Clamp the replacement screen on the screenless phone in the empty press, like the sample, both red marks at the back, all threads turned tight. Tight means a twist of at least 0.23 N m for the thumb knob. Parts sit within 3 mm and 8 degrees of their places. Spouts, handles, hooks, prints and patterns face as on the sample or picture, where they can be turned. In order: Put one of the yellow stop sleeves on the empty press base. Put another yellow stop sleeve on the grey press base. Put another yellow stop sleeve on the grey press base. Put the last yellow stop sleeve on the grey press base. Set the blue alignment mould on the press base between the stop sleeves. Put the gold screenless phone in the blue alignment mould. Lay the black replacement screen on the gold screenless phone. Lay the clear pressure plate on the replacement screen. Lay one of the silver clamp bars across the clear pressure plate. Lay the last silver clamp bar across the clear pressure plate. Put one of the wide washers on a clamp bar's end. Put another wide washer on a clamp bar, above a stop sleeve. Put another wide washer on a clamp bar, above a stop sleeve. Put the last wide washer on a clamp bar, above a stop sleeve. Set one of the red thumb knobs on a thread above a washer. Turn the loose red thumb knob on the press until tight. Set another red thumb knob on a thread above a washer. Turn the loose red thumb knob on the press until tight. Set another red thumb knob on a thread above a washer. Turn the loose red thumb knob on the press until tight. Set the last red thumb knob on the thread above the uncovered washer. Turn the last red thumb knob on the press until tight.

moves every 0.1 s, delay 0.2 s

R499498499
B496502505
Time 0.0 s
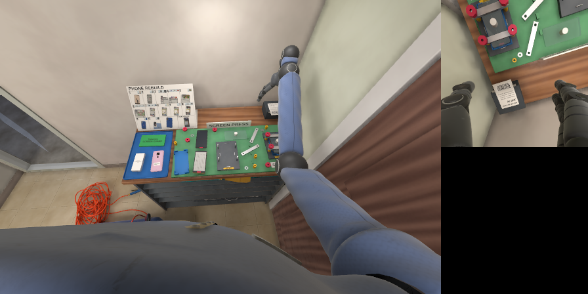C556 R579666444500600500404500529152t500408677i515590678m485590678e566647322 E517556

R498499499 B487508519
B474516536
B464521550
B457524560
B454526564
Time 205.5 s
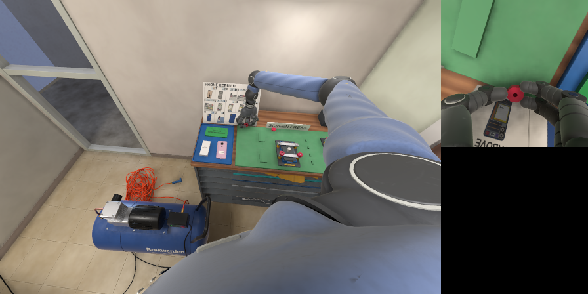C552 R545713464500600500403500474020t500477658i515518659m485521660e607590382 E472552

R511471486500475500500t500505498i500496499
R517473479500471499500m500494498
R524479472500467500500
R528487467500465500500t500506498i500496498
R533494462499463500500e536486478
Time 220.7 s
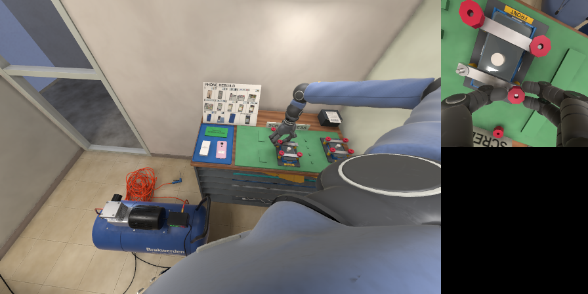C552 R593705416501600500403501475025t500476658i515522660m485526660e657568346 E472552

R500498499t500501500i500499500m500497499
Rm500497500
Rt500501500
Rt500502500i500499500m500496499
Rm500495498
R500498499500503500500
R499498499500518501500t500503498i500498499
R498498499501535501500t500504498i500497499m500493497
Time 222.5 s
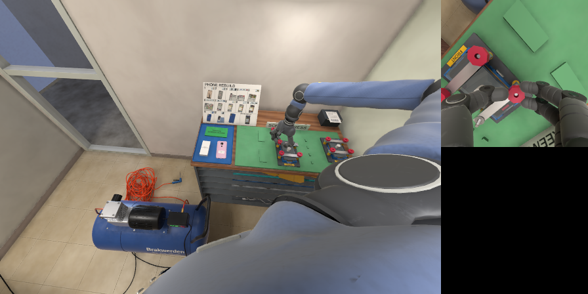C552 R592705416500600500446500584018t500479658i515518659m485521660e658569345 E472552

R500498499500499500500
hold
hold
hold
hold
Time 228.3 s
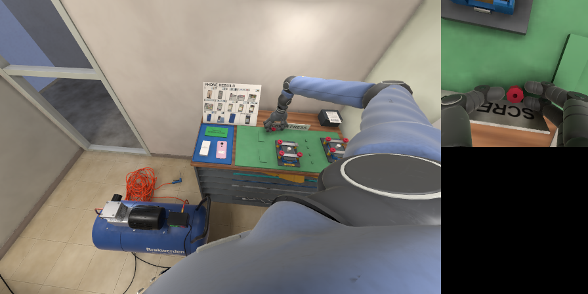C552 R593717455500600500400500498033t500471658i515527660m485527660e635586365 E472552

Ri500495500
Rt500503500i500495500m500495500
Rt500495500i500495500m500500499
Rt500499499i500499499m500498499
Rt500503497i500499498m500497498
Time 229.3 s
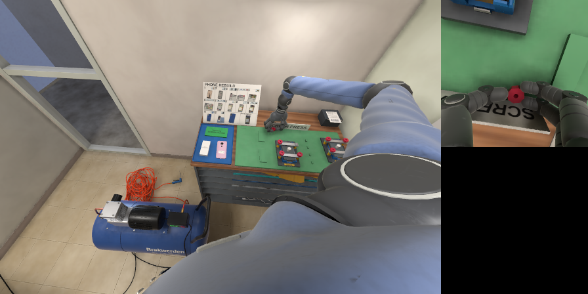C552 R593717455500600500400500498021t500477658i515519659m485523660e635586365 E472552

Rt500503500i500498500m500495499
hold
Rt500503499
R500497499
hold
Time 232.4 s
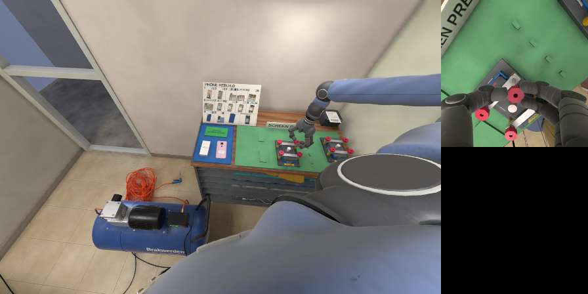C552 R616699411499600500555500417020t500477658i515518659m485522660e667556333 E472552

R505499505i500498499
R509500510
R506501508
R502501502
R500501499
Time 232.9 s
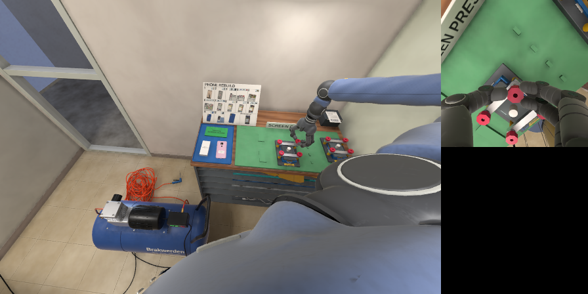C552 R619700415499600500555500417020t500477659i515518659m485522660e666557334 E472552

R500502498
R499502498
R499502498
R499501499
hold
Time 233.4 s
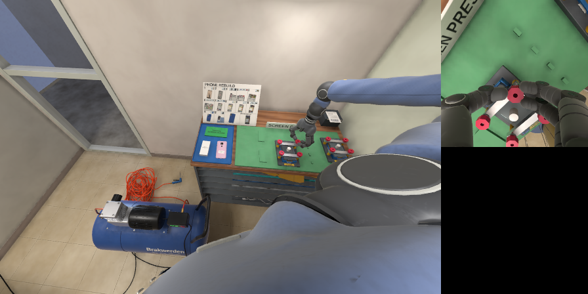C552 R619702415499600500555500417020t500477659i515518659m485522660e666558335 E472552

hold
hold
R499500498
R499502498
R500501499500505500500
R500499499500512500500
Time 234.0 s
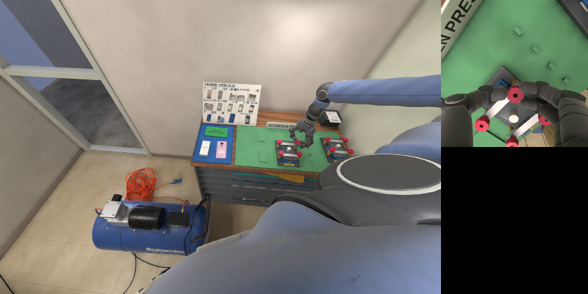C552 R619703415499600500555500417020t500477659i515518659m485522660e665558335 E472552

R500498498500527500500
R501498498500541500500t500505498i500497499
R501498498500547500500m500494498
R501499497500548500500t500506497i500496498
R501499497500549500500
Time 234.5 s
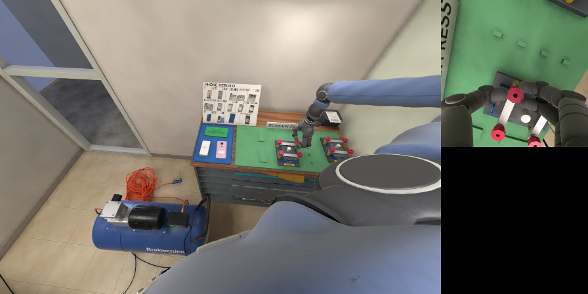C552 R619703415499600500503500400020t500477659i515518660m485522660e666558335 E472552

R500498497500549500500
R500498497500548500500
R500498497500548500500
R500498497500546500500
R500498497500536500500
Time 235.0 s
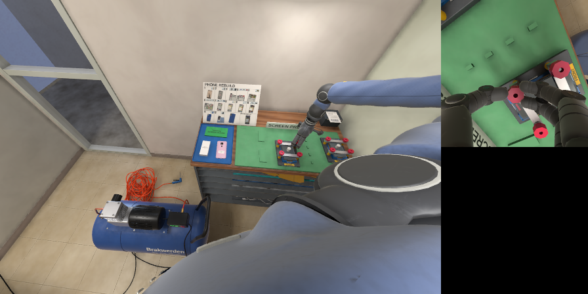C552 R620703414500600501423500436020t500477658i515518660m485522660e666558334 E472552

R500498498500525500500t500504499i500497499m500495498
R500498498500515500500t500501499i500499499m500498499
R500498499500507500500t500499500i500501500m500501500
R500498499500504500500t500498500i500502500m500502500
R500498499500503500500t500497500i500503500m500503500
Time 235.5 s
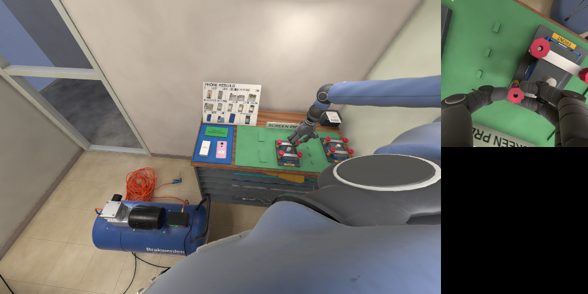C552 R620703413500600501404500474021t500477659i515518660m485523660e666558334 E472552

R499494499t500496500i500504500m500503500
R497489500t500498500
R495487500i500503500
R493490498i500503500m500499500
R491495497
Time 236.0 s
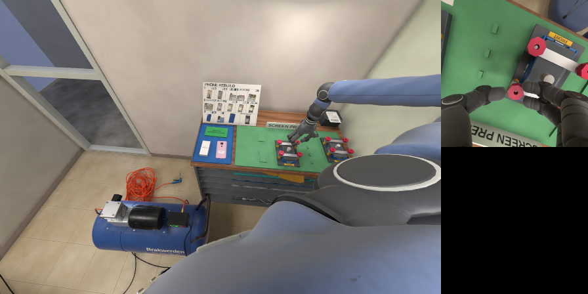C552 R619700414500600501403500476029t500473659i515523660m485526661e666557334 E472552

R489499496
R491502497
R496504498
hold
hold
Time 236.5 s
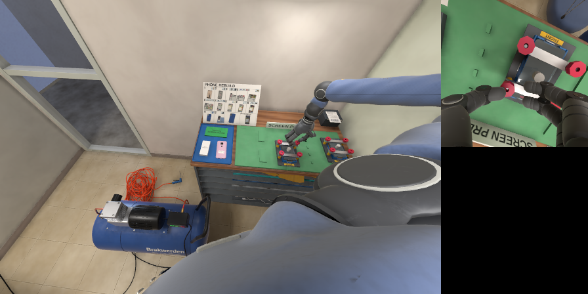C552 R615701413500600500403500476030t500473659i515525660m485525661e666558335 E472552

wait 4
R499499498
hold
hold
R499500494
R498501486
R492501485t500499501
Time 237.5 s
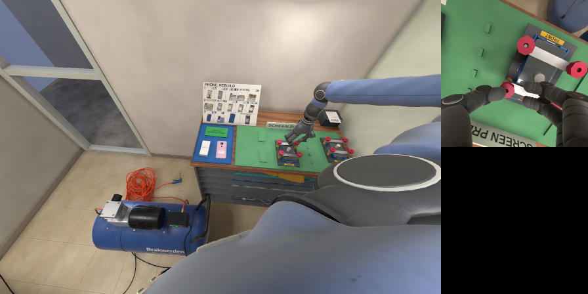C552 R615701412500600501403500476029t500473658i515525660m485525661e666558335 E472552

R484501491
R482501502
R487502513
R497502518
R508502516
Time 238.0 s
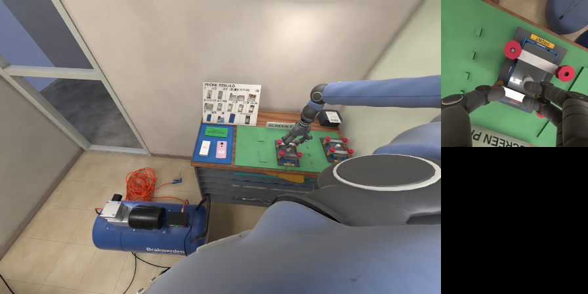C552 R609701412501600501403501476029t500473658i515525660m485525661e665560337 E472552

R516501507
R519501494t500497503
R514501484t500496504
R503501478t500495504
R491501481t500495504
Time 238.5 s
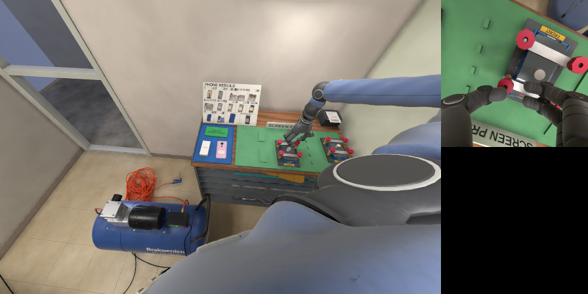C552 R616702413501600501403501476027t500476657i515525660m485525661e666558335 E472552

R482502490
R481503502t500497503
R486503513t500498503
R496502518t500499503
R509502516
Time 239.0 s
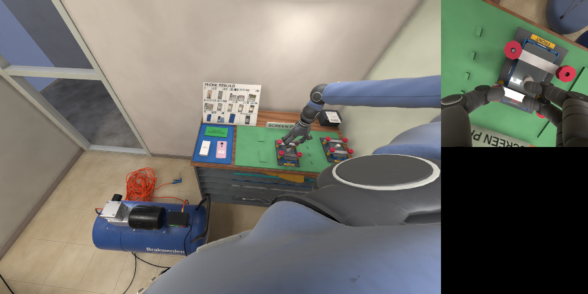C552 R609701412501600501403501476030t500472658i515525660m485525661e665560337 E472552

R517502507
R519502494
R513502484
R503501478t500495504
R491502481
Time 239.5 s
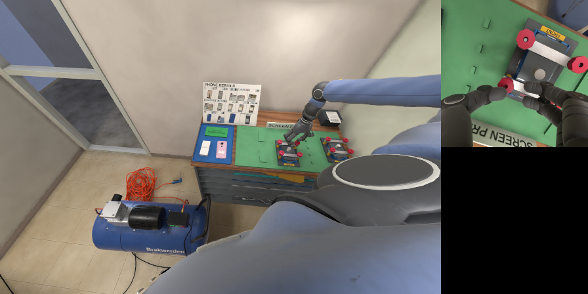C552 R616701413501600501403501476028t500475658i515525660m485525661e666558335 E472552

R482502490t500496503
R481503501
R486503512
R496503516t500500502
R507502515t500501502
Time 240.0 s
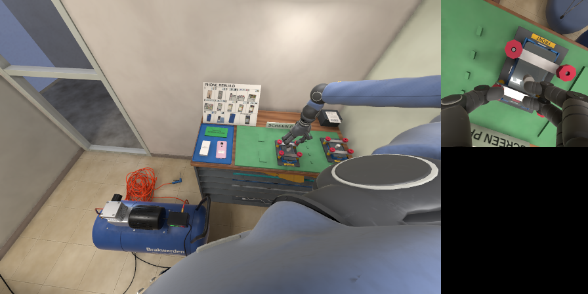C552 R610701412501600501403501476033t500470660i515525660m485525661e665560337 E472552

R516502507t500500502
R519501495
R513501484
R503501478
R491501481t500496502
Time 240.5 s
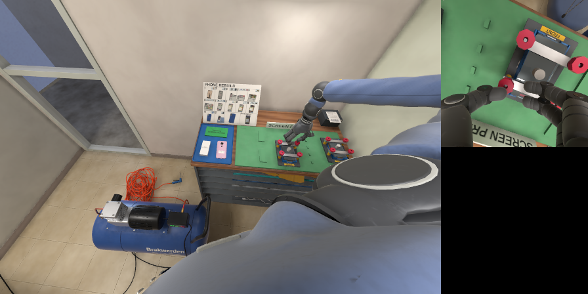C552 R616701413501600501403501476028t500475659i515525660m485525661e666558335 E472552

R482502490
R481502502
R486502513
R496502518
R508502516t500500501
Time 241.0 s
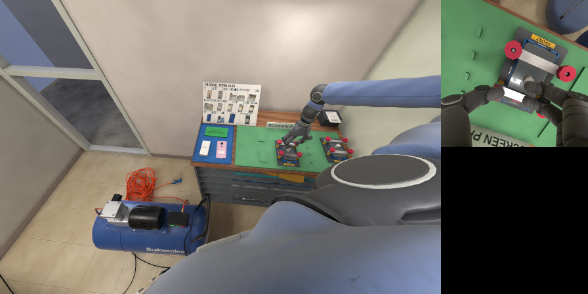C552 R609701412501600501403501476032t500471659i515525660m485525661e665560337 E472552

R516502506
R518501494t500498502
R513501484t500497503
R503501479
R491502481
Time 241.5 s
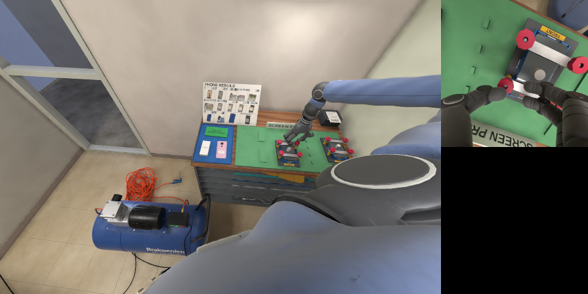C552 R615702413501600501403501476028t500474658i515525660m485525661e666558335 E472552

R482502490t500497503
R481502501
R486503513
R496503517t500500502
R508502516
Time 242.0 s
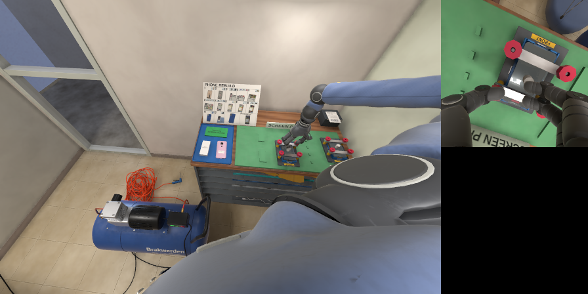C552 R609702412501600501403501476030t500472659i515525660m485525661e665560337 E472552

R516502507
R519502495
R514501484
R503501478t500495503
R491502481
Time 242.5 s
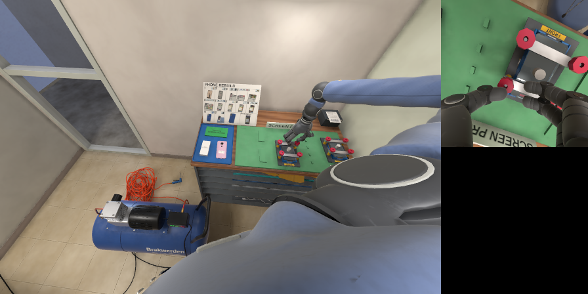C552 R616702413501600501403501476028t500475658i515525660m485525661e666558335 E472552

R482502490t500496502
R481502501
R486502513
R496502517t500500502
R508502516t500500502
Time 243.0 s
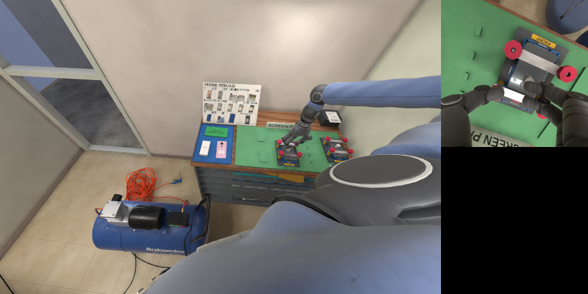C552 R609702412501600501403501476032t500471659i515525660m485525661e664560337 E472552

R515502506
R515501493
R512501488
R506501491
Rt500496503
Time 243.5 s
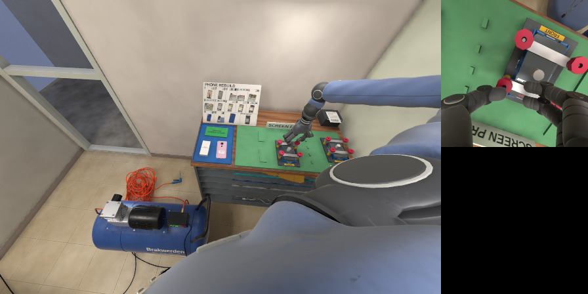C552 R615702414501600501403501476028t500475658i515525660m485525661e665559336 E472552

Rt500495503
hold
R500498498500500500500
R502496497t500495503
R505496498500501501500
R509497499t500498501
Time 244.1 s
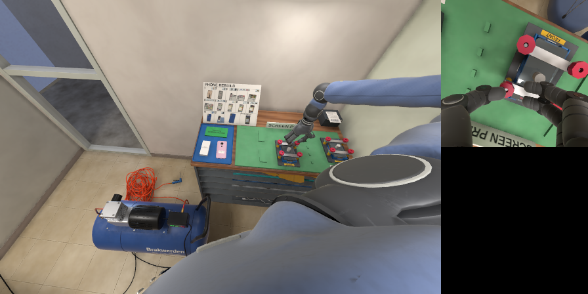C552 R615701413501600501403501476031t500471660i515525660m485525661e666558335 E472552

R511499501i500501500m500501499
R509502501t500500499
R505506500t500502498m500501500
R502509499
R500508499
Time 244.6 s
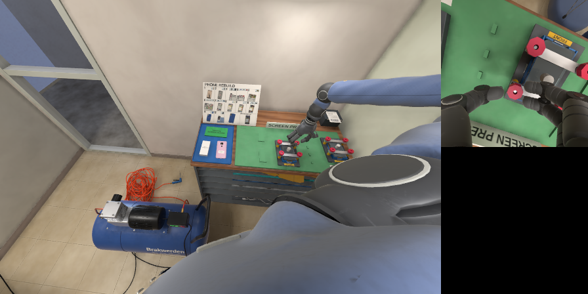C552 R620703414500600501403500477033t500470660i515526660m485526660e666557334 E472552

Rt500501499
hold
R499498498
hold
hold
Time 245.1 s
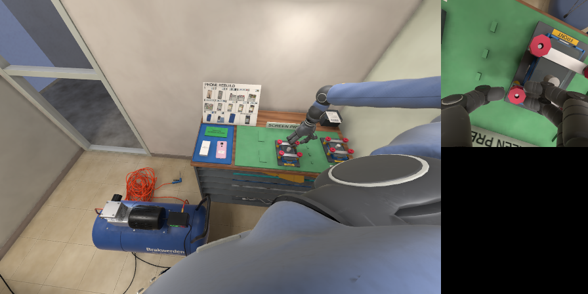C552 R620705413500600501403500477032t500472659i515526660m485526660e665558335 E472552

hold
R499498500
hold
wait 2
R498497499499518500500
R497497499499533500500t500504500i500496500m500496500
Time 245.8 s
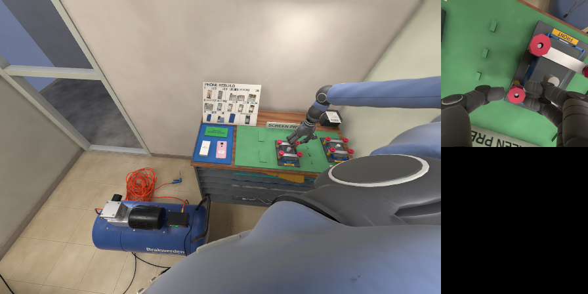C552 R620705414500600501403500477032t500472659i515526660m485526660e665558335 E472552

R497498498500525500500t500508500i500493500m500493500
Rt500502499i500499499m500498499
R500498499500501500500t500502499i500498499m500498499
Rt500504497i500498498m500497498
hold
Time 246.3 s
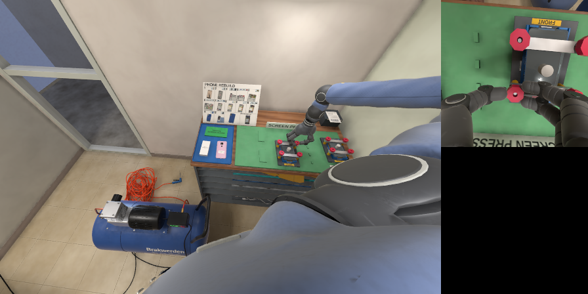C552 R619705414500600500400500509024t500476658i515522660m485522660e665559335 E472552

Rt500505498i500496499m500496499
Rm500496499
hold
Rt500505498i500497499m500496499
R499498498t500506498i500496499
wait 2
R499498498500513500500t500508496i500494498m500494497
R499498498500526500500t500509496m500493497
R499498498500531500500t500510496i500494498m500492497
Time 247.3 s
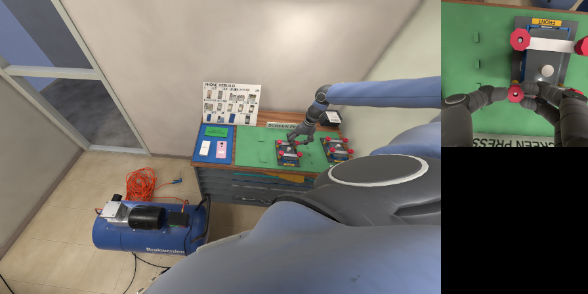C552 R619705414500600500401500511019t500478658i515519659m485520660e665559335 E472552

R499498498500531500500
R499498498500531500500t500508497m500494498
R498498498500531500500t500508496m500493497
R498498498500532500500
R499498498500532500500t500507497i500495498m500494498
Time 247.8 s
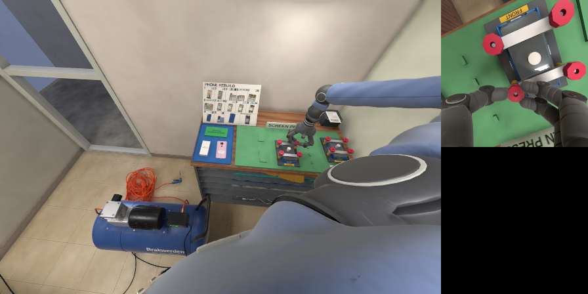C552 R619705413500600500422500563019t500478658i515519659m485520660e665559335 E472552

R499498498500532500500t500508496i500494497m500493497
R499498498500532500500t500509496m500492497
R499498499500532500500
R499498499500531500500
R500498499500499500500
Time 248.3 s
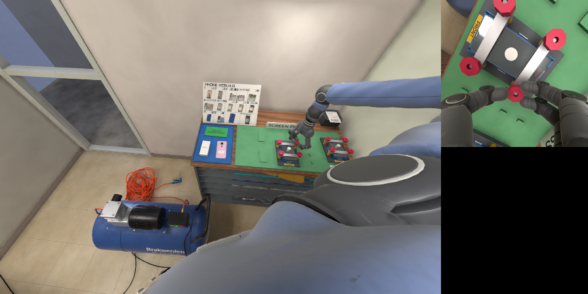C552 R619705413499600500470500595018t500479658i515519659m485520660e665559335 E472552

hold
hold
hold
hold
R499498498500506500500m500494497
R499499498501512499500t500506497i500495498m500495498
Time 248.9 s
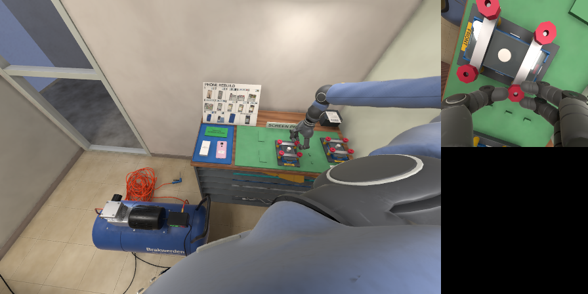C552 R619705413499600500475500597018t500479658i515519659m485519660e665559335 E472552

R499499498501515499500
R499499498500514500500t500507497
R499499498500509500500t500508496i500494497m500492496
R500499499500504500500t500509496i500493497
R500499499500502500500
